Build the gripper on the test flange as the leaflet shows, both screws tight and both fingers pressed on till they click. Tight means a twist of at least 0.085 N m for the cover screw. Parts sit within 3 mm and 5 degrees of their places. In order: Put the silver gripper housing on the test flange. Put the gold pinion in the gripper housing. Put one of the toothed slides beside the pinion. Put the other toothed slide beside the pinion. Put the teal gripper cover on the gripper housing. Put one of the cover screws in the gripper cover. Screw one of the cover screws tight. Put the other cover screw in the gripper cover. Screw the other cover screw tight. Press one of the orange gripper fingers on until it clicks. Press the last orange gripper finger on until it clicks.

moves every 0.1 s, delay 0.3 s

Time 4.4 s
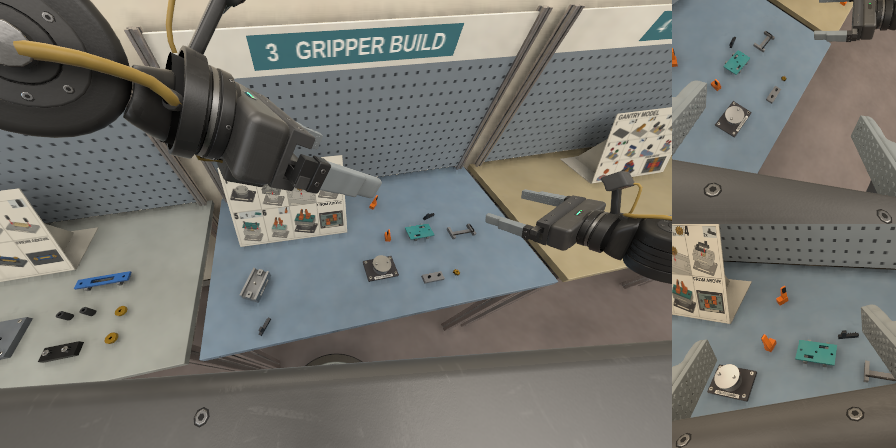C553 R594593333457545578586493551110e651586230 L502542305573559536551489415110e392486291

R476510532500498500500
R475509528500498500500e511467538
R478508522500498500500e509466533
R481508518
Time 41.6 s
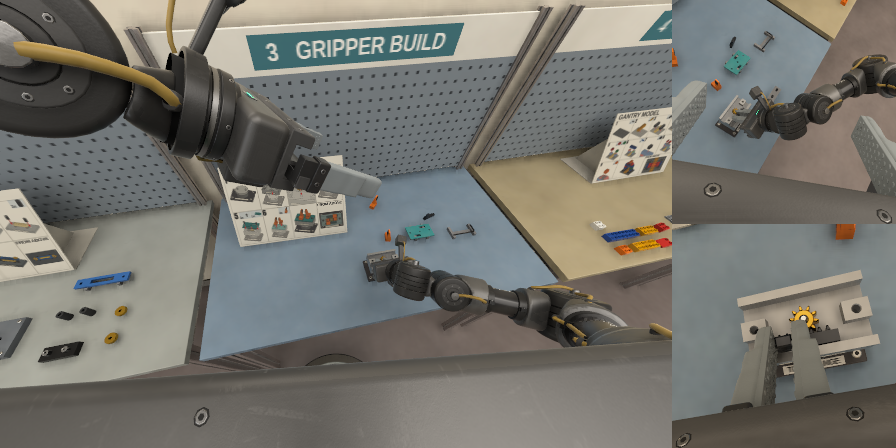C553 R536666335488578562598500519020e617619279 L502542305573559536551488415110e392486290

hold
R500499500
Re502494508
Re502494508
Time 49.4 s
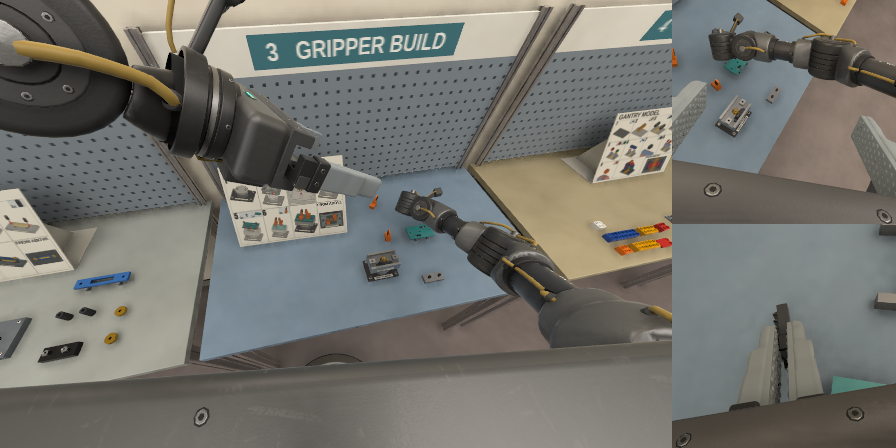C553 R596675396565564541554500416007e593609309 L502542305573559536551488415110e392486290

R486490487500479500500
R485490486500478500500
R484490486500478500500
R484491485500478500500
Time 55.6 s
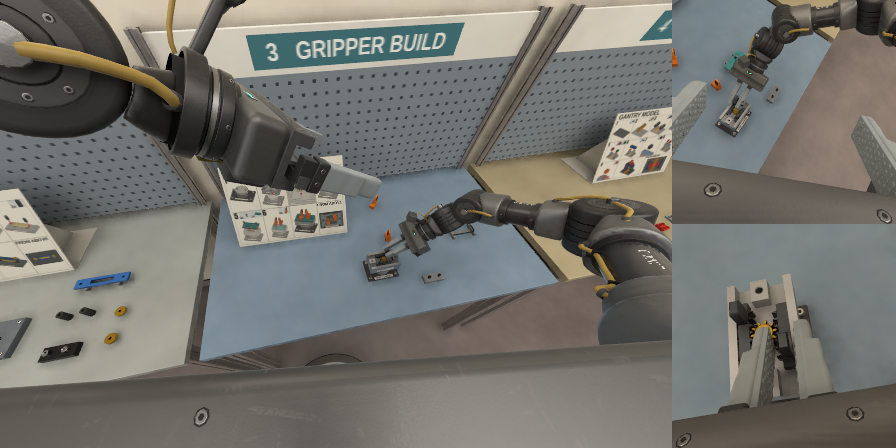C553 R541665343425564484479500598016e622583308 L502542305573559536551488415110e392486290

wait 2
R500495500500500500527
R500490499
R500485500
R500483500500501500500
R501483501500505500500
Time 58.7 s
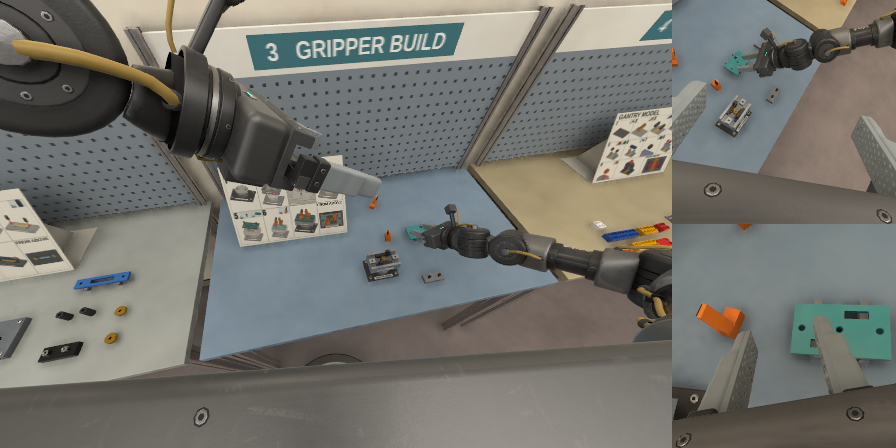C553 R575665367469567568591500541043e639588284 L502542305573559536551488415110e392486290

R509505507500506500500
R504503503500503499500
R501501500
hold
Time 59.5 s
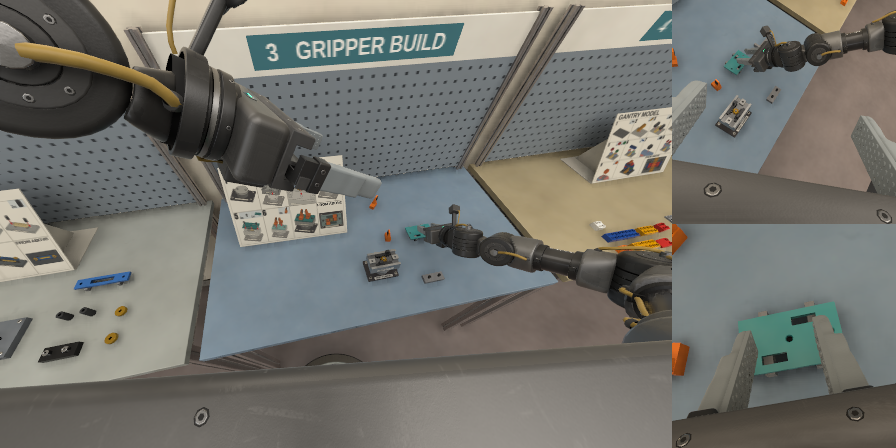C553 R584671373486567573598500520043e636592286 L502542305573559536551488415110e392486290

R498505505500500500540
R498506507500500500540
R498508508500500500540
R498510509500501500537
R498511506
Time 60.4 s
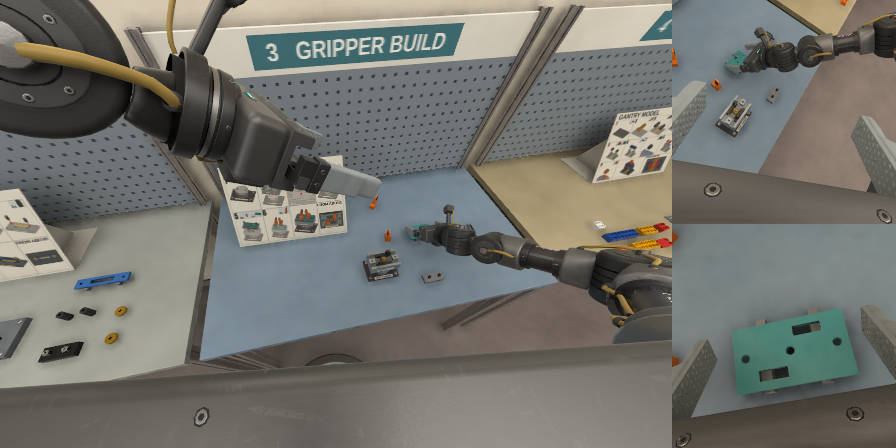C553 R583676378486567573598500519109e632595288 L502542305573559536551488415110e392486290

R499511499
R500508499
hold
R500500500
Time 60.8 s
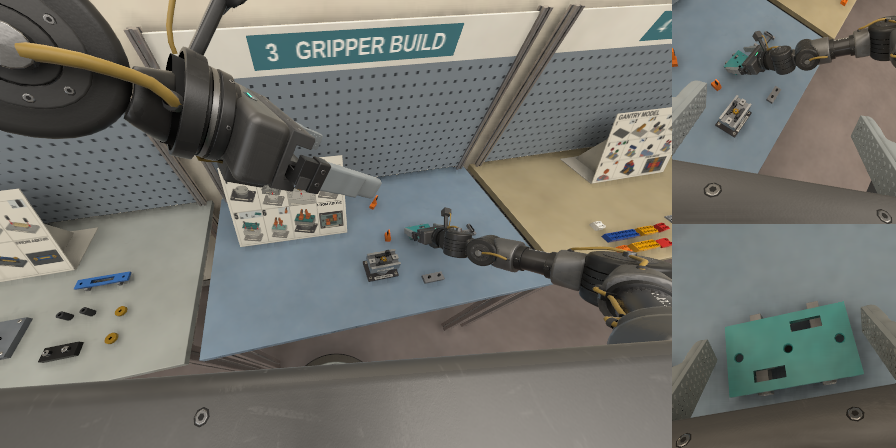C553 R583681378486567573598500519109e630598289 L502542305573559536551488415110e392486290

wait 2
R500500500500500500460
R500500500500500500460
R500500500500500500460
R500500500500500500460
R500499500500500500490
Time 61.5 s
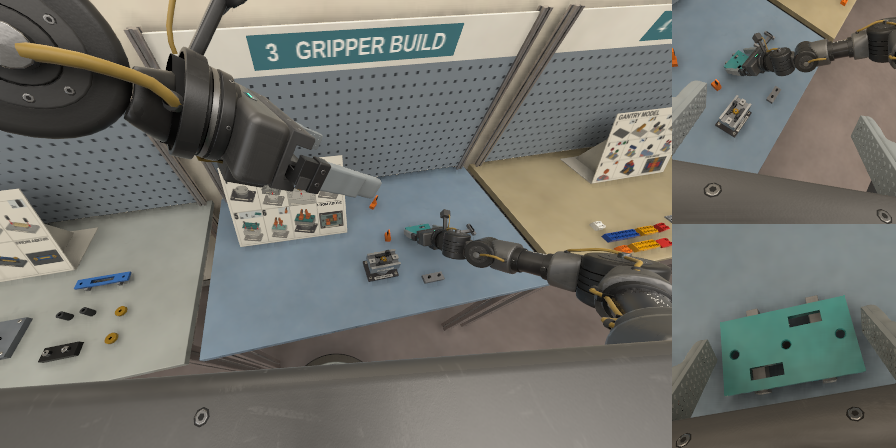C553 R583682378486567573598500519109e629599289 L502542305573559536551488415110e392486290

R500499500500500500490
R500499500500500500490
R500500500
hold
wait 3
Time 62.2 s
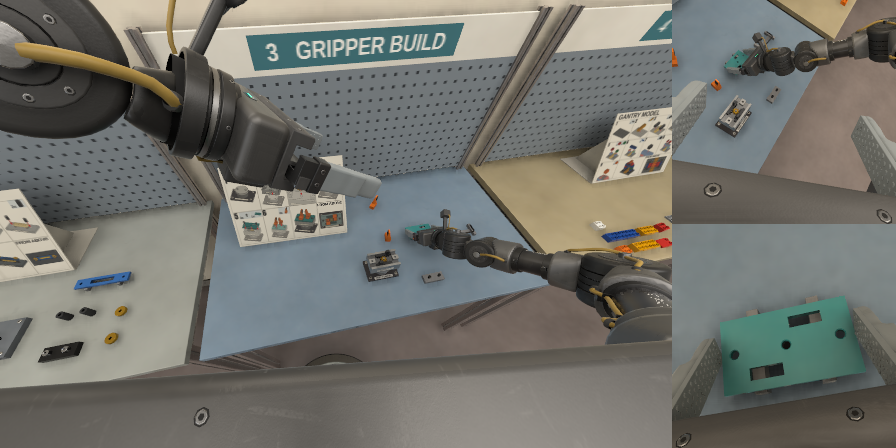C553 R583682378486567573598500519099e629599289 L502542305573559536551488415110e392486290

hold
R500493500
R499485499
R497475498
R493470493
R483464485
R474464477
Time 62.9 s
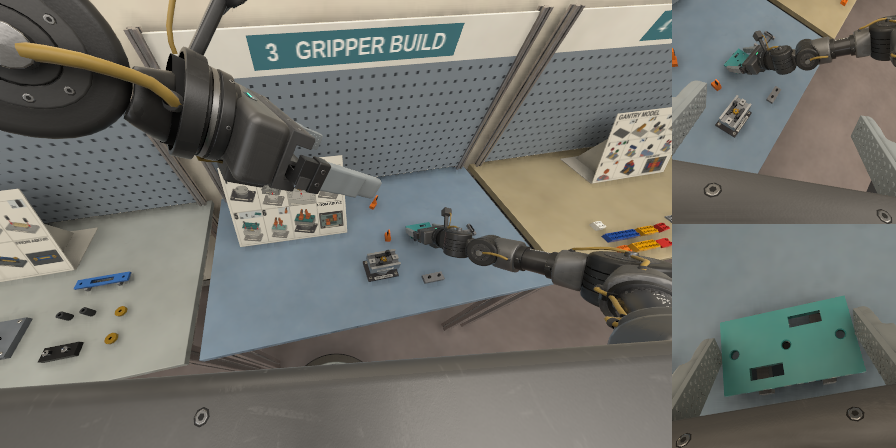C553 R583679378486567573598500519099e631597289 L502542305573559536551488415110e392486290

R466468471
R462473468
R460479465e497502503
R459484465e493507505
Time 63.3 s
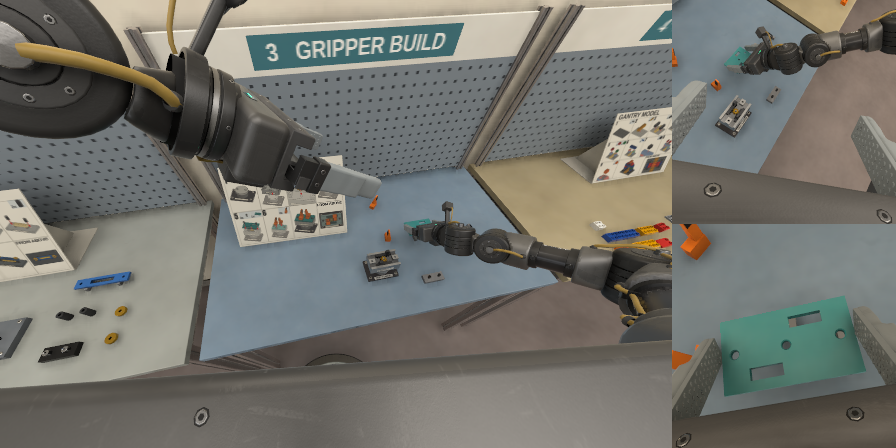C553 R575665371487567573598500519099e635592287 L502542305573559536551488415110e392486290

R459488464e489515503
R458492464
R462496467500500501500
R467501472
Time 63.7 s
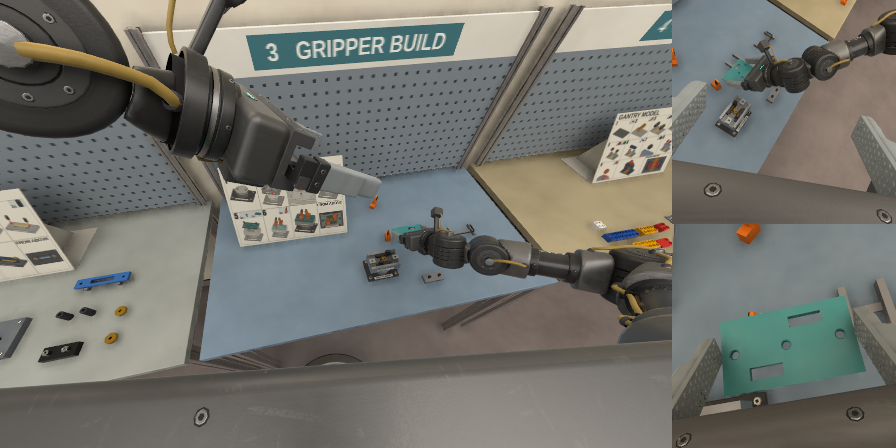C553 R560657358486567573598500519099e635592288 L502542305573559536551488415110e392486290

R478506480
R488509488
R496506496
hold
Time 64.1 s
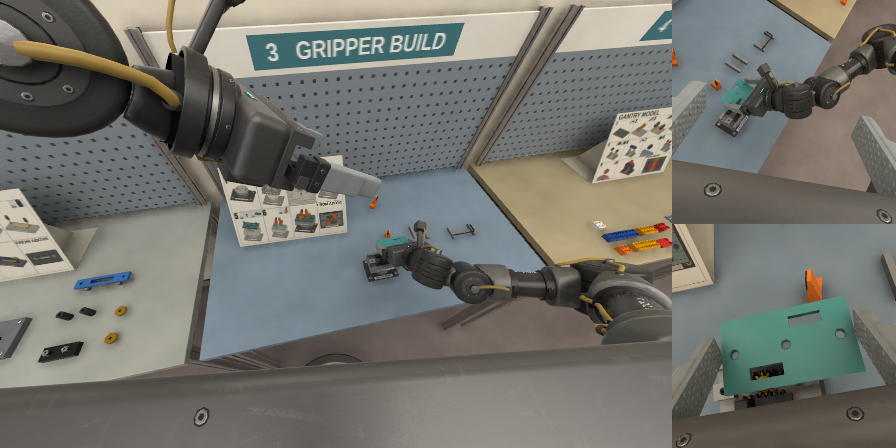C553 R545656345486567572598501519099e627603288 L502542305573559536551488415110e392486290

R500500501
hold
hold
hold
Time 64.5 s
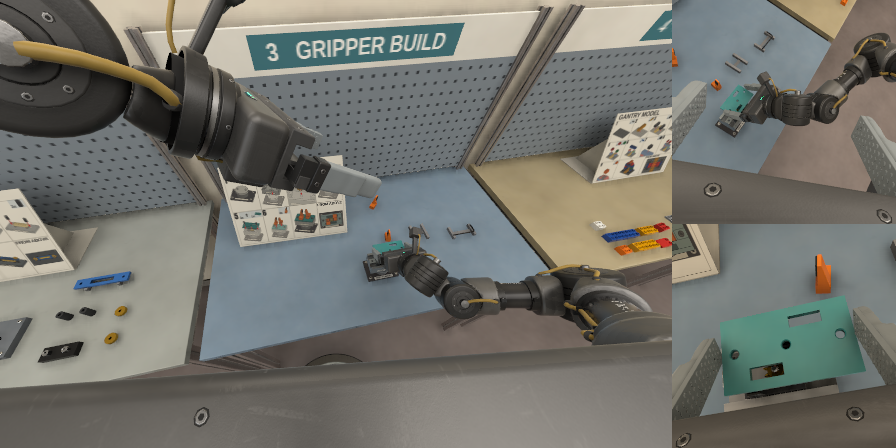C553 R543658343486567573598500519099e623609287 L502542305573559536551488415110e392486290

R495501496
R491503492
R490505491
R492504494500500499500
R496502497
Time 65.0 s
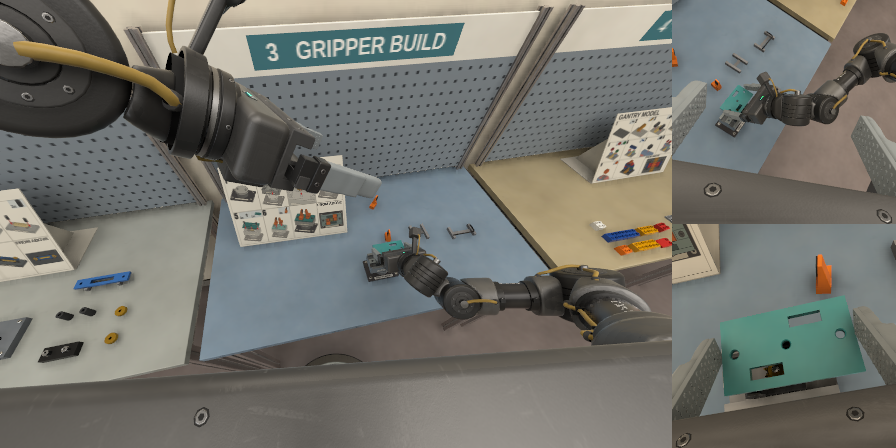C553 R543658343486567573598501519099e622609287 L502542305573559536551488415110e392486290

R499501499
hold
hold
hold
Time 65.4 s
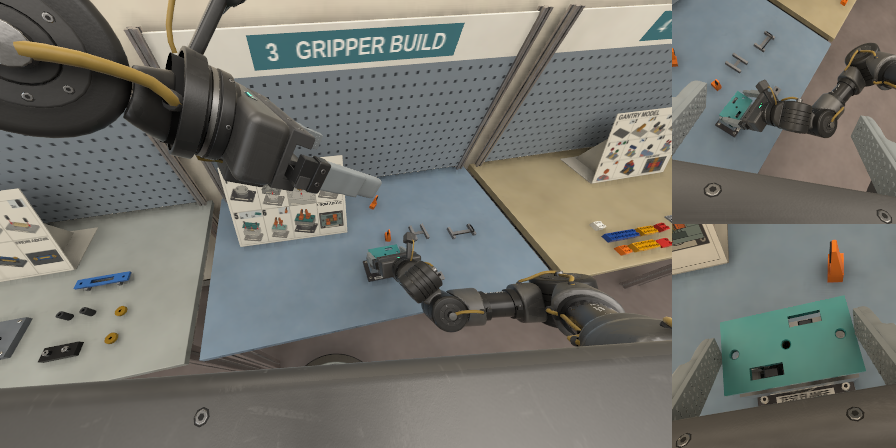C553 R540660340486567573598500519099e616615287 L502542305573559536551488415110e392486290

R499501499
R499503499
R500505499
R500506500
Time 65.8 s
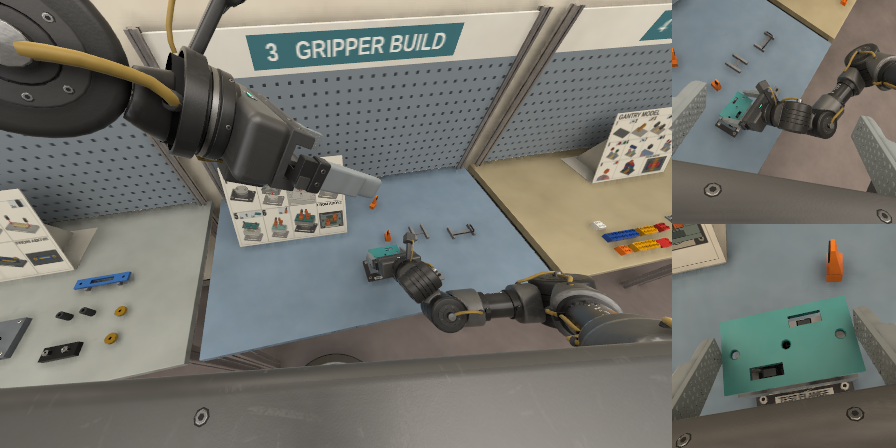C553 R540660340486567573598500519099e616615287 L502542305573559536551488415110e392486290

R500506500
R500506500
R500506500
R500506500
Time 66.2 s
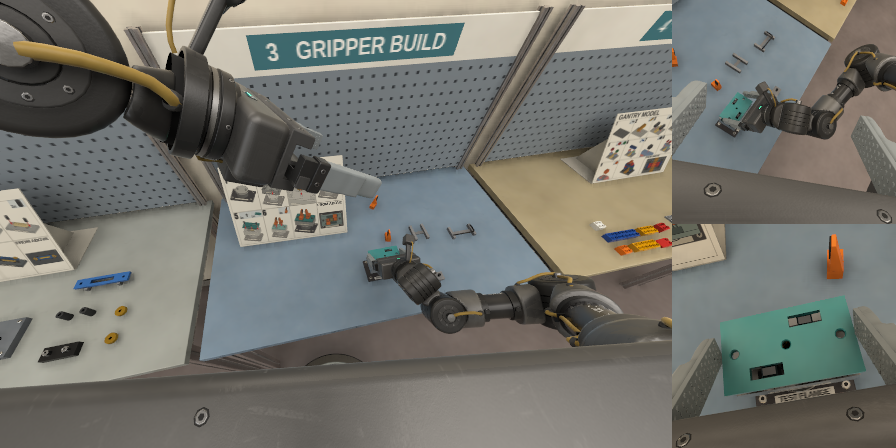C553 R540662340486567573598500519099e616615286 L502542305573559536551488415110e392486290

R500506500
R500505499
R500504499
R500503500
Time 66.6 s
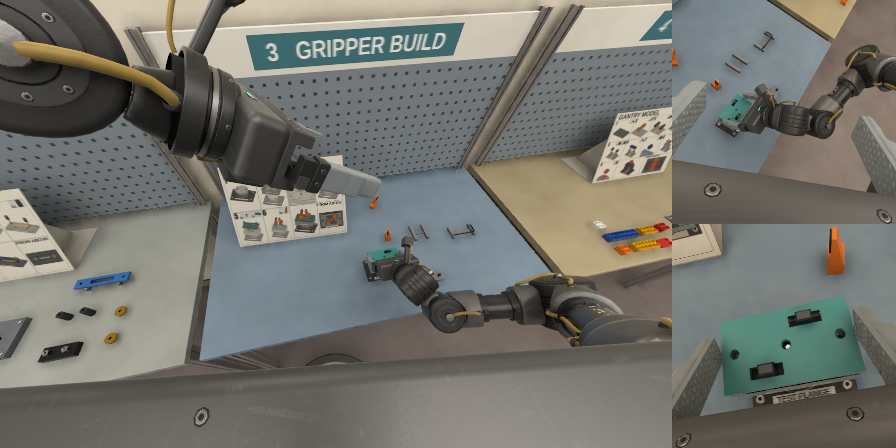C553 R539664340486567573598500519099e616615286 L502542305573559536551488415110e392486290

hold
hold
hold
R500501500499500500514
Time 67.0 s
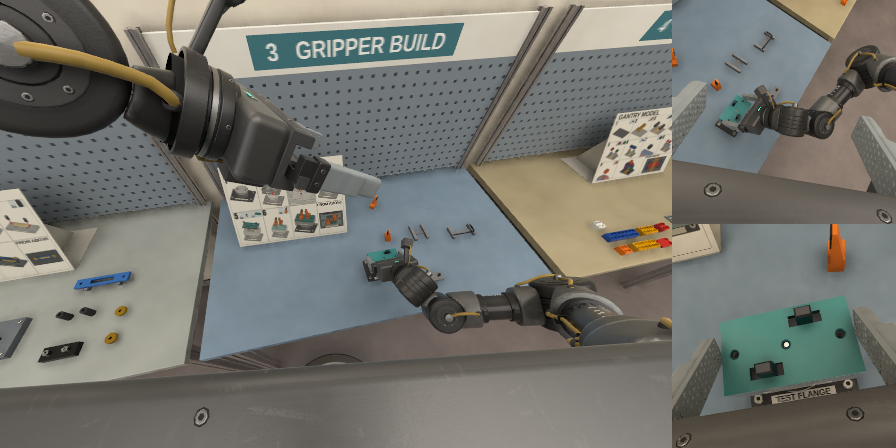C553 R539666340486567573598500519099e616616285 L502542305573559536551488415110e392486290

hold
R500500500
hold
hold
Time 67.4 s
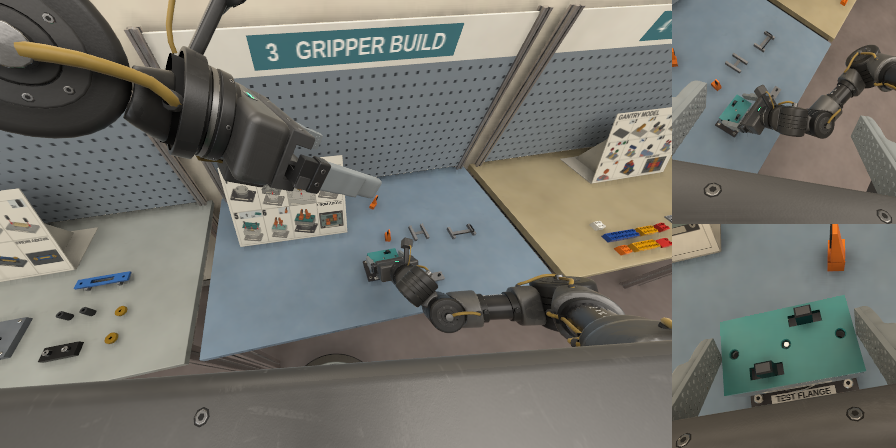C553 R540666340486567572598500519108e616615285 L502542305573559536551488415110e392486290

hold
hold
hold
R500493500
R500487500e502495506
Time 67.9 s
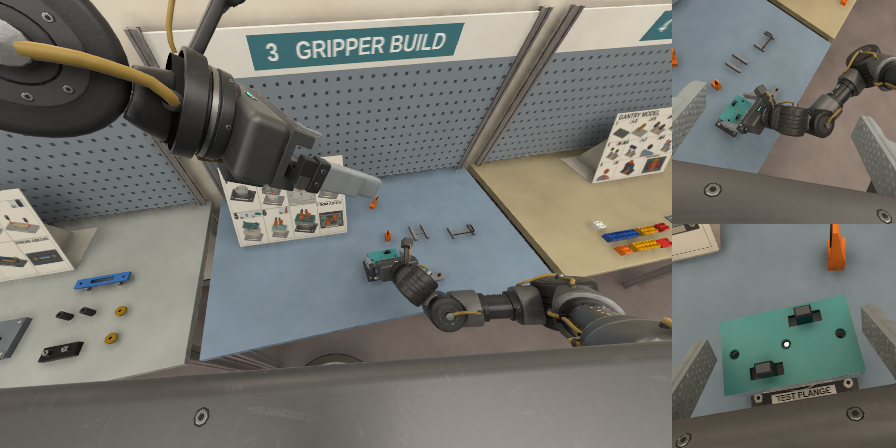C553 R540666340486568572598500519110e617615285 L502542305573559536551488415110e392486290

R500484500499497500500e510483510
R500487500497495500500e520472513
R502489500496494499500e525465513
R502491499495493499500e522465513
R505493497495492499500e518466513
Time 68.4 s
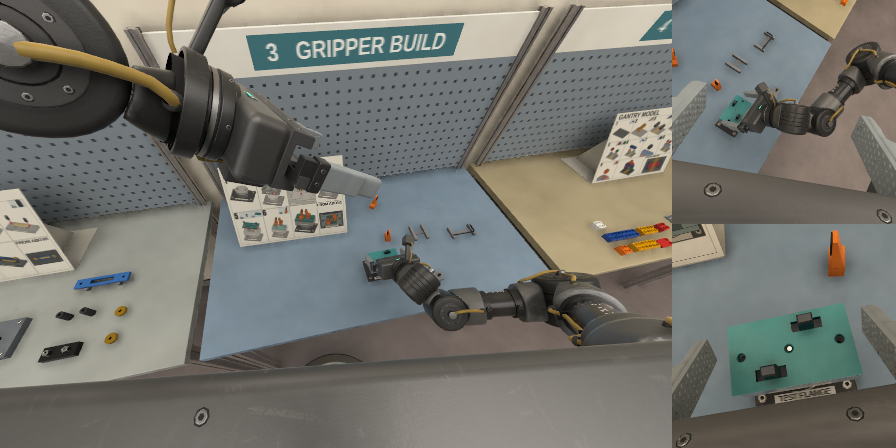C553 R539662340485568572598500520110e618613287 L502542305573559536551488415110e392486290

R508495496494492498500e514468514
R510497496493492498500e509470515
R512496497492490497500e508471513
R517498496490487496500e510471510
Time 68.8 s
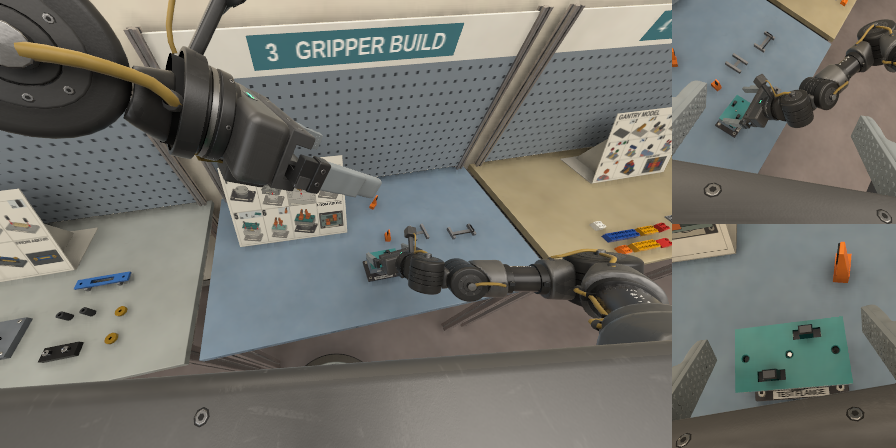C553 R540657340480572567596500529110e626600292 L502542305573559536551488415110e392486290

R520499496489485495500
R522502495489484494500
R522503495489483493500
R522504494490483493500
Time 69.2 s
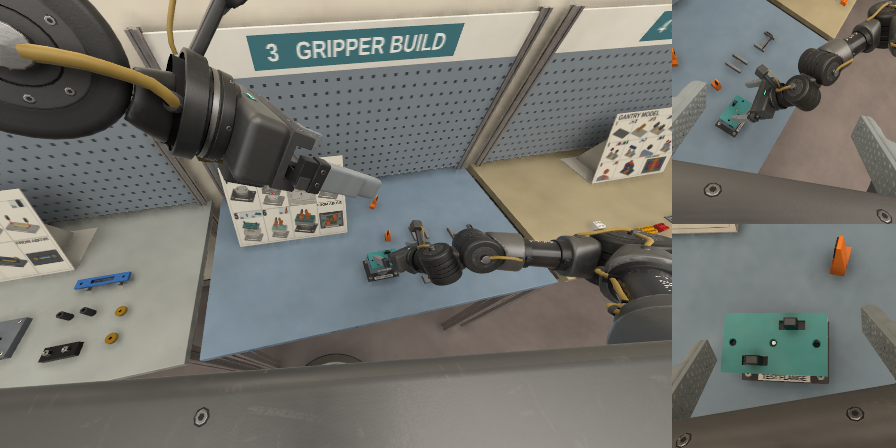C553 R545656339474578557591500542110e630589297 L502542305573559536551488415110e392486290

R524505495490483492500
R524506495491484492500
R524507495491484492500
R526508495492484491500
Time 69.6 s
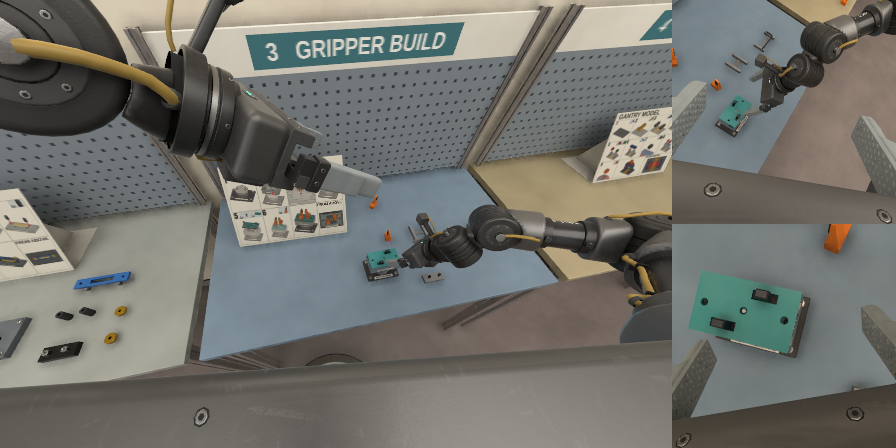C553 R553656337470587539579500561110e634579297 L502542305573559536551488415110e392486290

R526509495493484490500
R526511494493484490500
R527513494494484490500
R528513495494484490500
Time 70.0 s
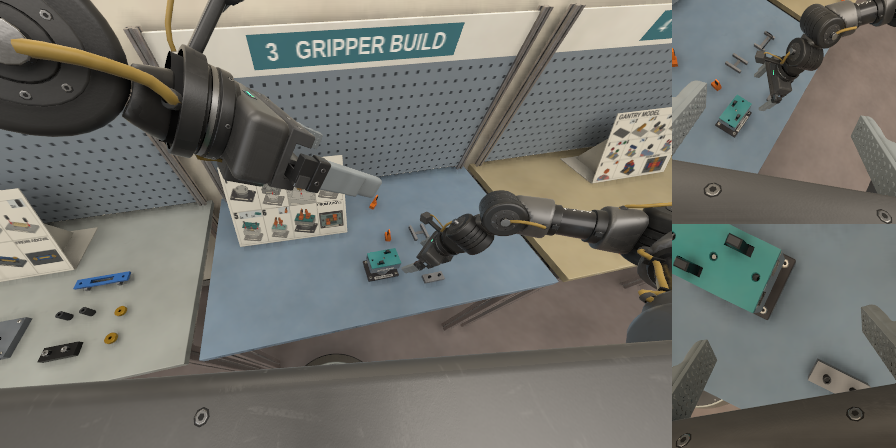C553 R563659335473594521563500578110e636575297 L502542305573559536551488415110e392486290

R530515495495483489500
R530516494496483489500
R529517494497485490500e496498505
R526517495497488491500e496501504
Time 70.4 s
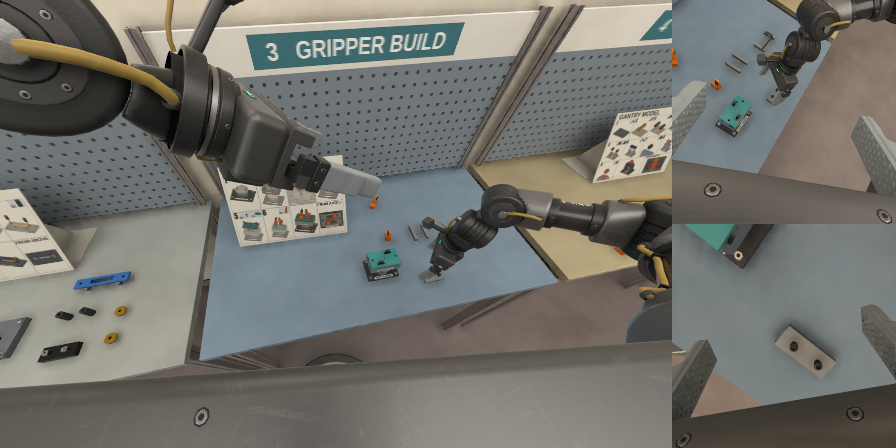C553 R574664333483598508545500589110e635573299 L502542305573559536551488415110e392486290

R520513497498491493500e497501503
R515510497499494495500
R508505498500497497500
hold
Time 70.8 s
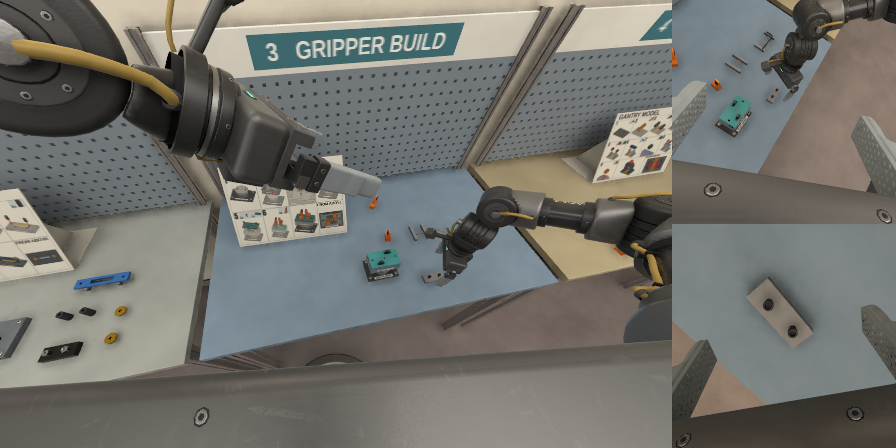C553 R585671331495600501525500597110e633573301 L502542305573559536551488415110e392486290

R500501499
hold
hold
R500507501500500500460
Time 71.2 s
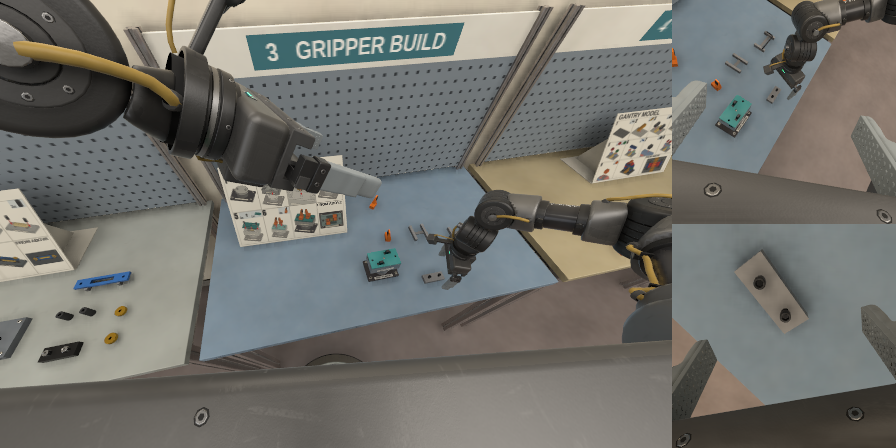C553 R589673330500600500519500598110e633574301 L502542305573559536551488415110e392486290

R500514501500500500460
R500518501500500500460
R500517501500499501460
R500514500500500501460
R501510500501500500460
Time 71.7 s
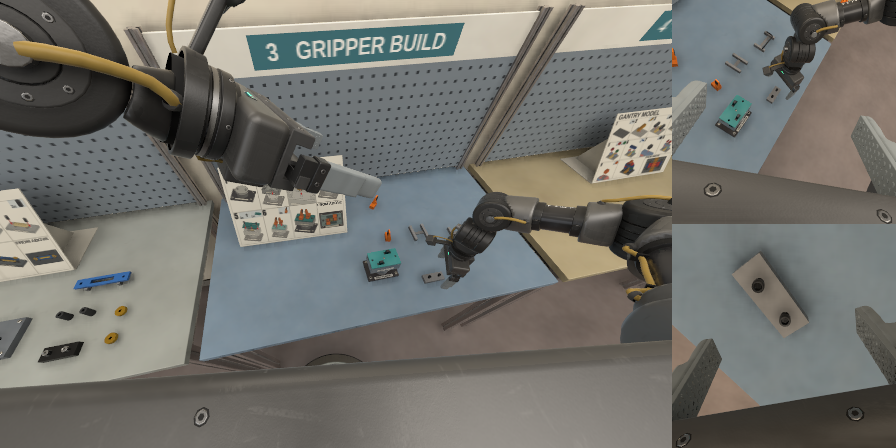C553 R589676330500600500520500598095e632575301 L502542305573559536551488415110e392486290

R500505499501500500460
R500502499500500500460
R500499500500500500469
hold
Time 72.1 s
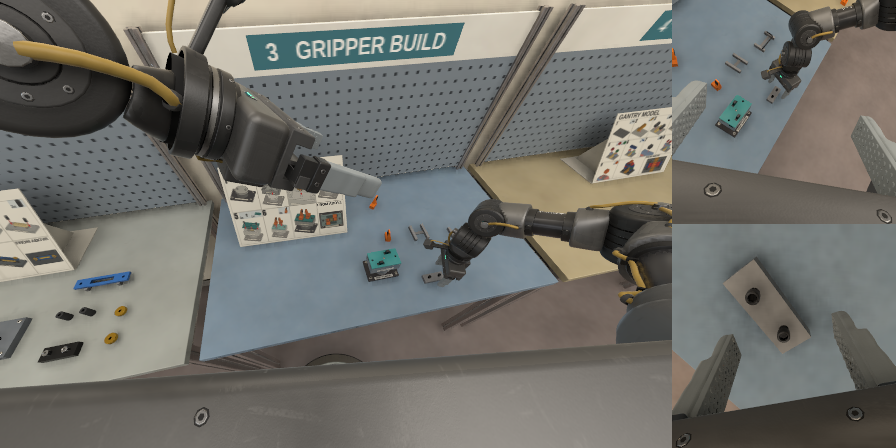C553 R589682330500600500519500598069e631579301 L502542305573559536551488415110e392486290

hold
hold
hold
R500500500500500500476
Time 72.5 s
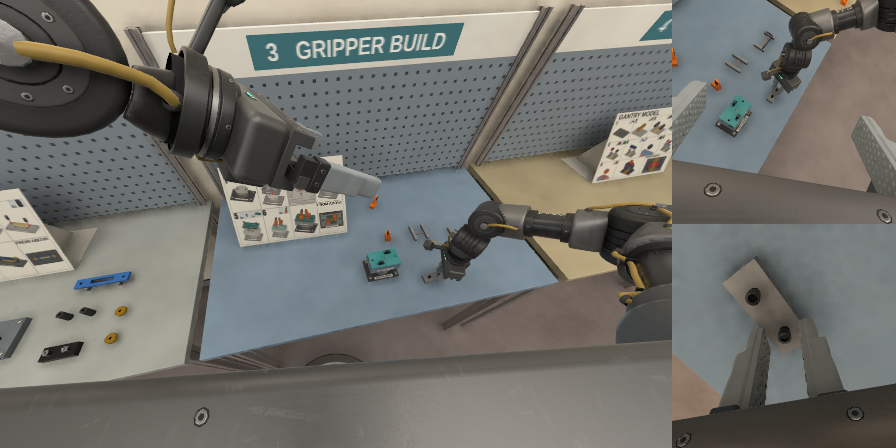C553 R589682330500600500519500598024e631579301 L502542305573559536551488415110e392486290

hold
hold
hold
hold
hold
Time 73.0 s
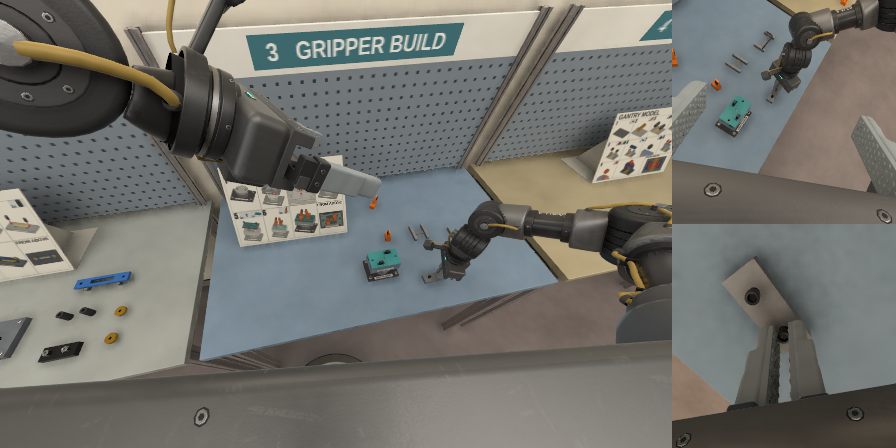C553 R589682330500600500519500598009e631579301 L502542305573559536551488415110e392486290

R499496500
R499492500
R500487500
R500483500
R496476501500496500500
R490470502500491500500
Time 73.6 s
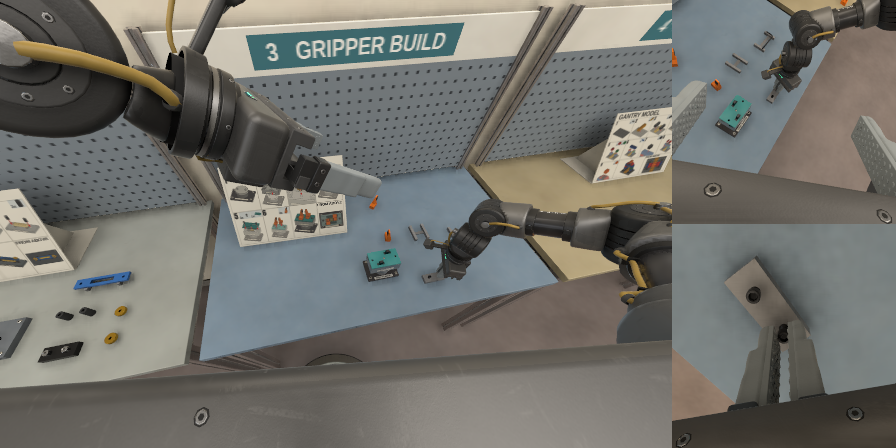C553 R589680330500600500519500598008e631578301 L502542305573559536551488415110e392486290

R479467505500486500500
R469467508499482500500
R461472510499480499500
R459478511500480499500e468483533
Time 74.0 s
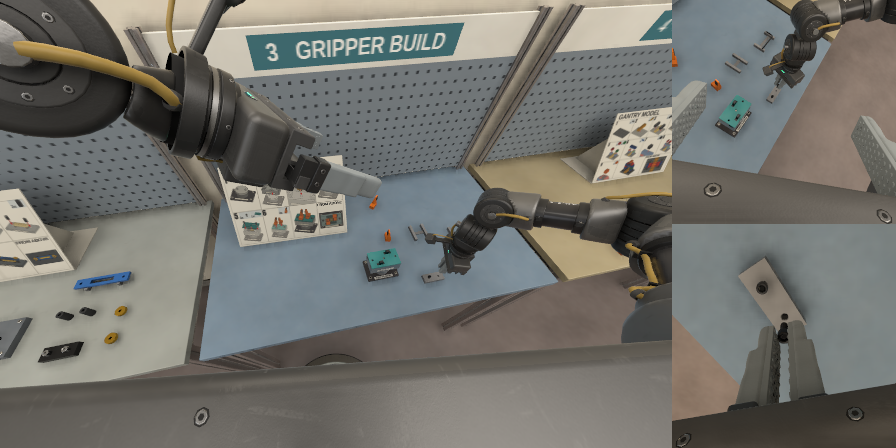C553 R587670331500600501512499599008e633574302 L502542305573559536551488415110e392486290

R457484511500481500500e464480534
R458488511500481500500e462479532
R458492510499480500500e461487528
R461496510500480500500e463493523
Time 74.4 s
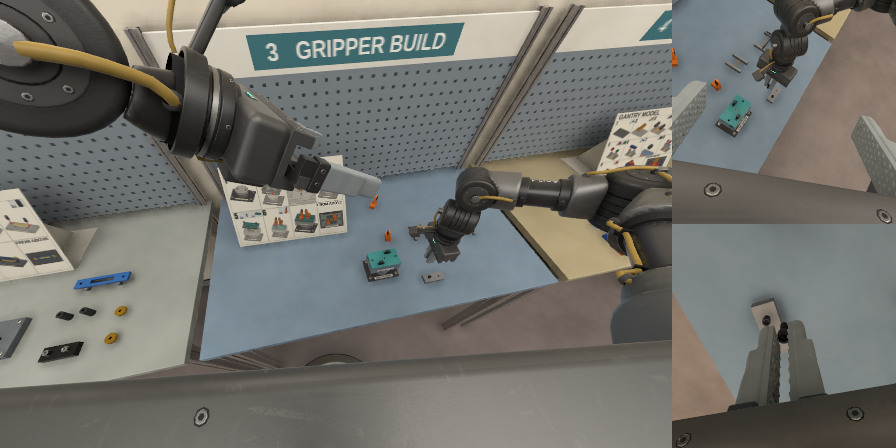C553 R572660335500600500485500599008e624568312 L502542305573559536551488415110e392486290

R466501508500482501500
R474505506500485501500
R484507503500489500500
R492507502500493500500
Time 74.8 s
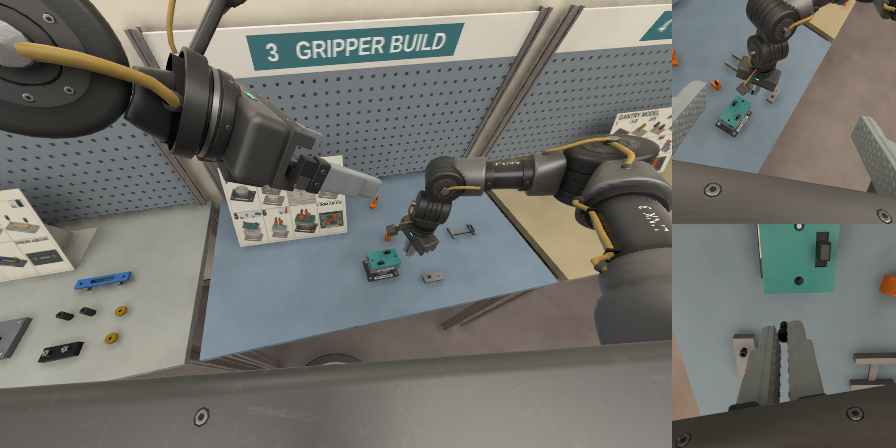C553 R556657339500600500459500591008e609562323 L502542305573559536551488415110e392486290

R497505500500496500500
hold
R500500500
hold
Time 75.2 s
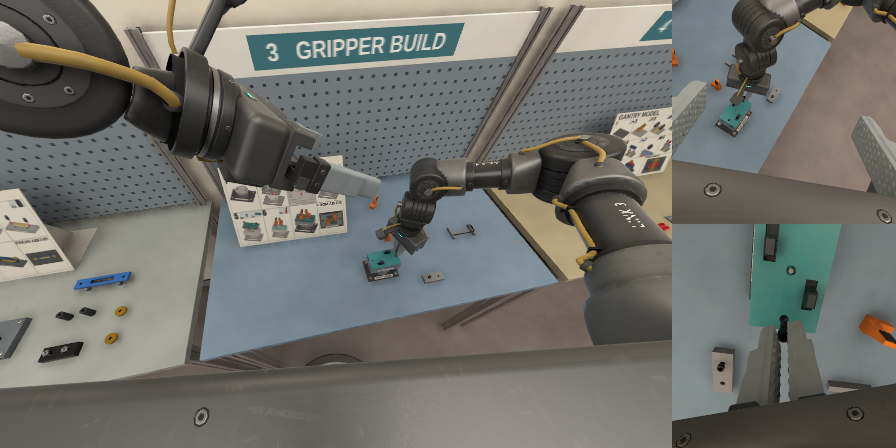C553 R550660340500600500446500584008e602564327 L502542305573559536551488415110e392486290

hold
R500500500
R501502500
R501503500501500500500
R501505500
R500505500
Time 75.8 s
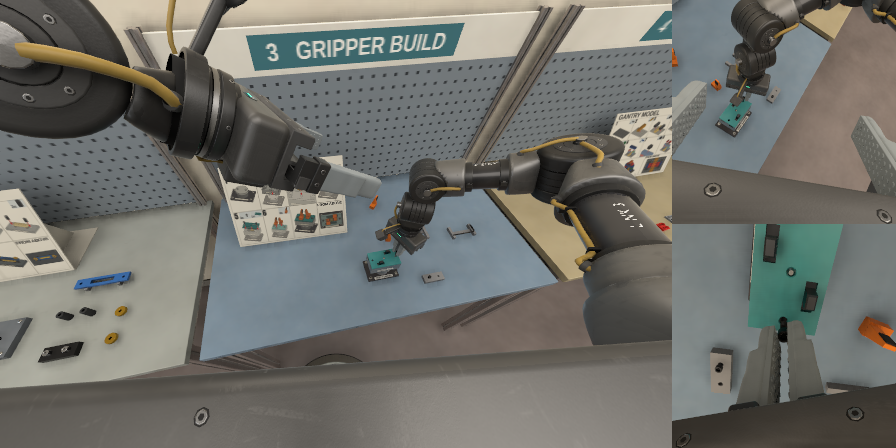C553 R550660340500600500446500584008e602564327 L502542305573559536551488415110e392486290

R500506500
R500506500
R500506500
R500505500
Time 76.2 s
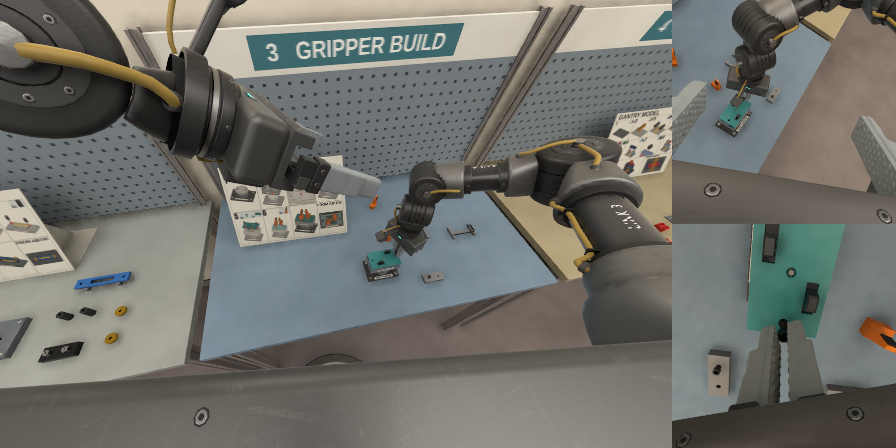C553 R550662341500600501446500584008e602565326 L502542305573559536551488415110e392486290

R500505500
R500504500
R500500500
hold
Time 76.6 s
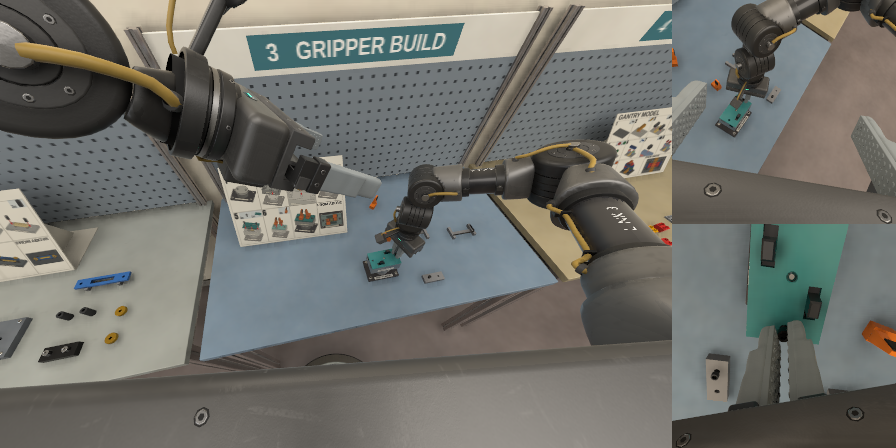C553 R550664340500600500446500584008e602567326 L502542305573559536551488415110e392486290

hold
hold
hold
hold
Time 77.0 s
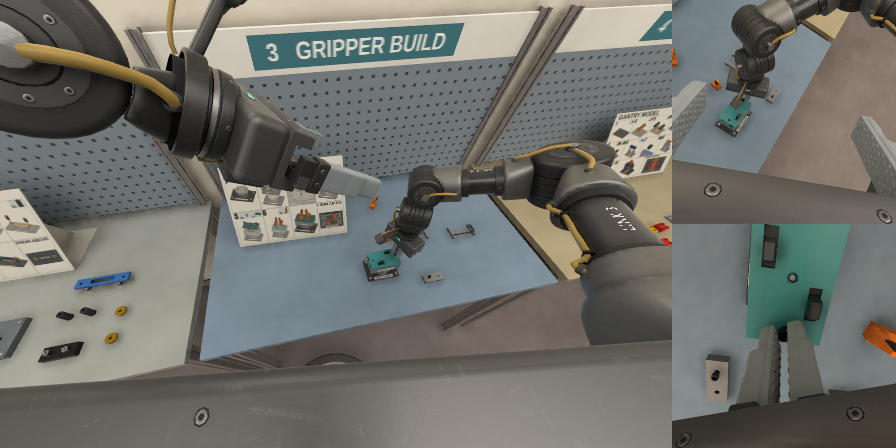C553 R550665340500600500446500584007e601567326 L502542305573559536551488415110e392486290

R500500501500522500500
R500500501500544500500
R500500501500556501500
R500500501501557501500
R500500501501557500500e502505498
R500500501501557500500e499498501
